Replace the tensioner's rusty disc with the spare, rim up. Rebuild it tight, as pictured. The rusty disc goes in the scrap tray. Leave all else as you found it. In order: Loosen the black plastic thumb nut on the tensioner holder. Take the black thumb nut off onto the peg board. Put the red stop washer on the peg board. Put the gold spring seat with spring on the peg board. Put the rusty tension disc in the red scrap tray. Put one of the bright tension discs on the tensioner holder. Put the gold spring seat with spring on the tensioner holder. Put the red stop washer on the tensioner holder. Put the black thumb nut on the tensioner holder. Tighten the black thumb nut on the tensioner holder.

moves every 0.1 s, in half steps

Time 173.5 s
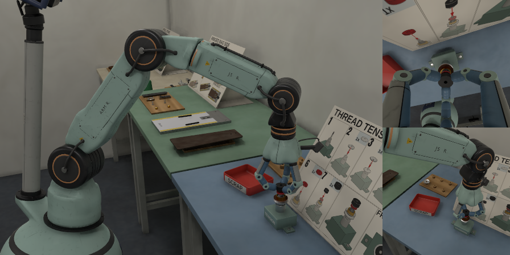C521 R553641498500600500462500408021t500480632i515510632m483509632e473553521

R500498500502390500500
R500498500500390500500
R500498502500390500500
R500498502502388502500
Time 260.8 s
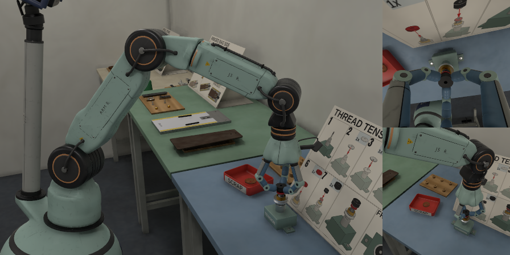C521 R553641498500600500452500412022t500480631i515509632m484510632e473553521

R500500500498604500500
R500500500500604500500
R500500500500602500500
R500500500498604500500
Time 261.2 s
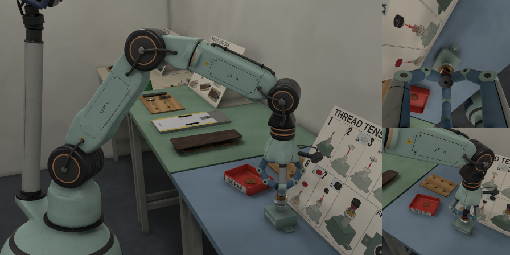C521 R553641498500600500404500471022t500480631i515509632m484510632e473553521

R500500500498596500500t500504498i495497497m506497497
R500500500500560500500t500501499i498499499m502499499
R500500500500510500500t500499500i501500500m499500500
R502500498500454500500t500497500i502502500m497501500
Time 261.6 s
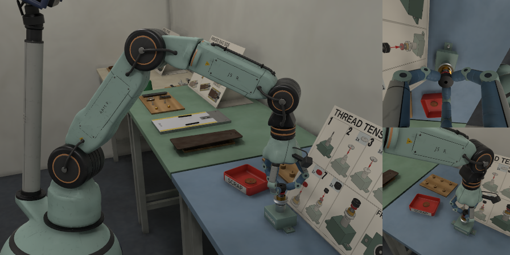C521 R553641498500600500400500500024t500479632i517510632m483510632e473553521

R502500498500412500500t500496500i503502500m497502500
R500500500502392500500
R500500500502390500500i503501500m498502500
R500500500500388500500t500499501m498501500
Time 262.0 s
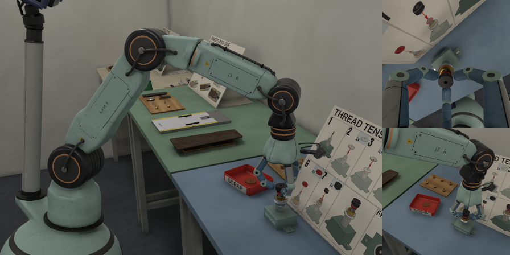C521 R553641498500600500423500436031t500476631i519512632m480512632e473553521

R502500500500388500500i502501500
R502500500500390502500
R500500500502390502500
R500500500502388500500
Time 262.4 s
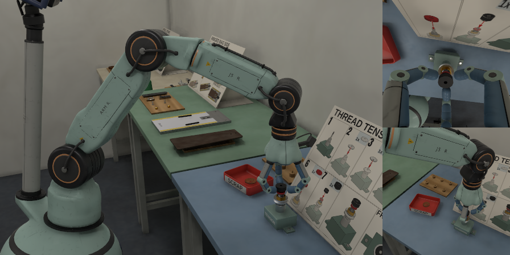C521 R553641498500600500507500400033t500475632i521513632m479513632e474553521

R500500500502390500500
R500500500500390500500
R502500500500390500500
R502500502502392500500
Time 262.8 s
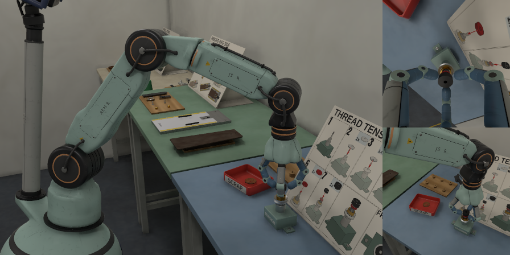C521 R553641498500600500578500437033t500475632i521513632m479513632e473553521

R500500502502390502500
R500500500500388500500
R500500500500390500500
R500500500500390500500
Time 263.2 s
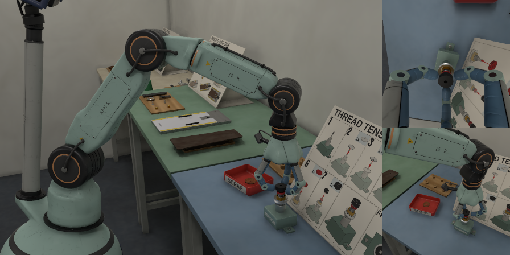C521 R553641498500600500599500515033t500475632i521513632m479513632e474553521

R500500502500390500500
R498500502500390502500
R498500500500390502500
R500500500502388500500
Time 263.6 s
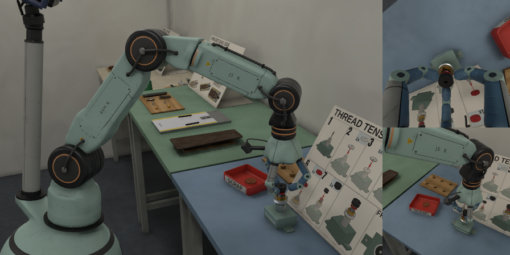C521 R553641498500600500555500584033t500475632i521513632m479513632e474553521

R500500500502390500500
R498500500500390500500
R498500500500390500500
R500500500500390500500
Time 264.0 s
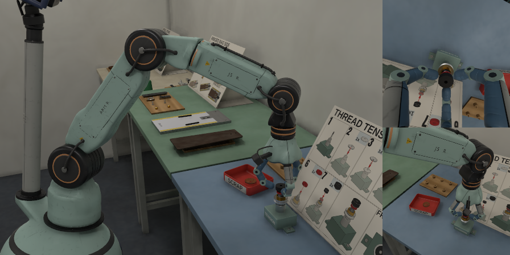C521 R553641498500600500475500597033t500475632i521513632m479513632e473553521

R500500498500388502500t500506500i496497500m504497500
R500500500502390502500
R500500500502396500500i496497500m504498500
R500500500500438500500t500498500i496498500m504498500
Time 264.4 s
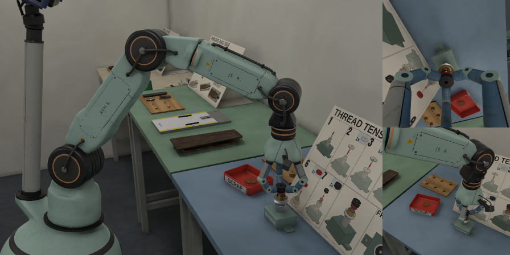C521 R553641498500600500418500557025t500480633i518511633m482510632e474553521

R500500500500478500500i501500500m504498500
R500500500t500501499i498499499m502499499
Rt500505498i494496496m505497496
Rt500507497i491494494m508496494
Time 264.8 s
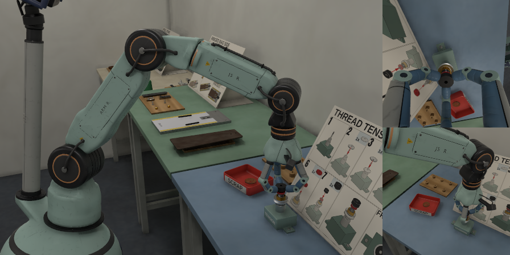C521 R553641498500600500413500549023t500480632i517510632m484509632e473553521

R500500500500508500500t500504498i494496496m505497496
R500500500500544500500
R500498500498582500500
R502498500498598500500i494497497m505497497
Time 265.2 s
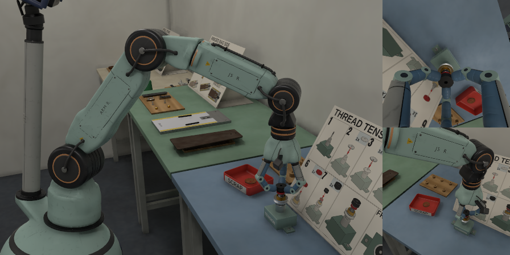C521 R553641498500600500440500580022t500480632i517510632m484509632e473553521

R502500500500602500500t500504498i493497496m506496496
R502500500500604498500t500505497i492496495m507495495
R502500500498606500500i491495495
R500498500498604500500
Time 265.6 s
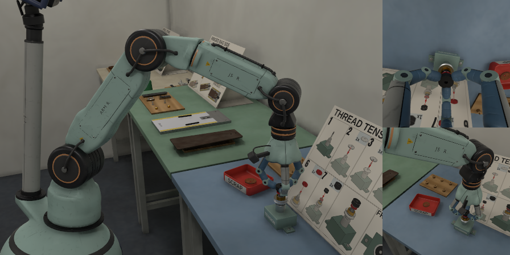C521 R553641498500600500513500599022t500481632i517510632m485509632e474553521

R502498500500604500500
R502498500500604500500i491496495
R502498500500604500500m507496496
R502500500498606500500
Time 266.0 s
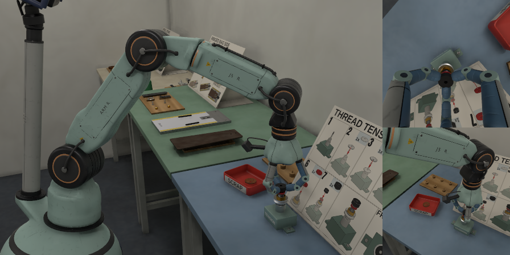C521 R553641498500600500579500561022t500480632i517510632m485509632e474553521

R500500498498606500500
R500498500498604498500
R500498500500602498500
R500498500500604500500
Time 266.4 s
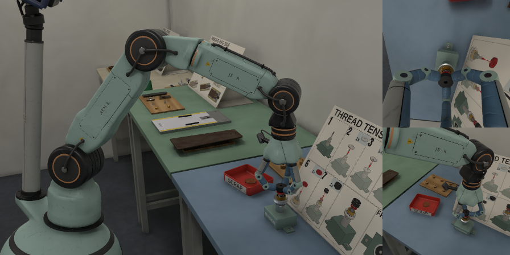C521 R553641498500600500599500488022t500480632i516510632m485509632e474553521

R502500498500604500500
R500500498498604500500
R500498500498604500500
R500500500500604500500
